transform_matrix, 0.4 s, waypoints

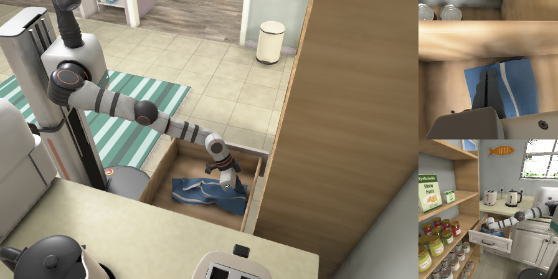R 671 -251 757, 51 -28 -81, -6 -96 28, 1. Camera 581 -949 1699, -4 71 -70, 100 8 3
matrix: 0.858 -0.065 0.510 0.671 0.091 -0.957 -0.276 -0.251 0.506 0.283 -0.815 0.757; gripper: 0.001

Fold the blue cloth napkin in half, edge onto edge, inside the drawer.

matrix: 0.858 -0.063 0.510 0.670 0.093 -0.957 -0.276 -0.251 0.505 0.284 -0.815 0.757; gripper: 0.038
